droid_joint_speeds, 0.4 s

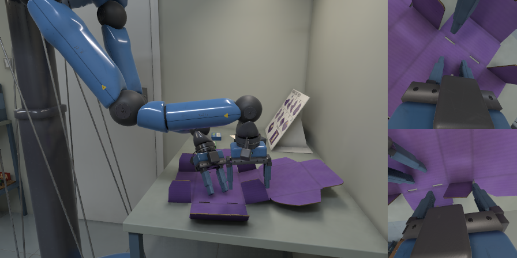R joints -5 28 68 5 -92 -88, 613 -147 72, 6 9 -99, 100 5 7, 94. L joints -27 11 76 24 -55 -40, 522 -94 21, 32 -54 -78, -86 -51 0, 40. Torso joints 756. Base. Camera 544 -873 412, -12 96 -24, 99 12 0

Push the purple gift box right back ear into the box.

[-0.01, -0.33, 0.64, 0.00, -0.37, 0.04, 0.02, 0.00, 0.01, -0.01, 0.00, 0.00, 0.00, 0.57, 0.000, 0.000, 0.000, 0.000]
